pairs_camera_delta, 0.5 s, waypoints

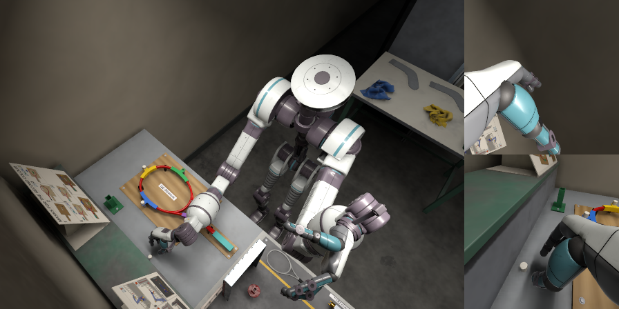R -387 475 1513, -35 76 55, -74 -58 34, 22, tips 21 28 153, 22 88 155, 9 54 93. L 135 239 680, -98 -9 -19, 4 -96 28, 119, tips 21 14 152, 30 -130 154, 6 -130 154. Base. Camera 1596, 5 -56 -83

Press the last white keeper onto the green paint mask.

R: position x=-26 y=+31 z=+7 rotation rx=-0.2 ry=-0.1 rz=-0.3 grip=-1 thumb thumb_x=+0 thumb_y=+0 thumb_z=+0 index index_x=+0 index_y=+0 index_z=+0 middle middle_x=+0 middle_y=+0 middle_z=+0 | L: position x=+1 y=+0 z=+0 thumb thumb_x=+0 thumb_y=+0 thumb_z=+0 index index_x=+0 index_y=+0 index_z=+0 middle middle_x=+0 middle_y=+0 middle_z=+0 | base forward=+0 left=+0 turn_left=+0.0
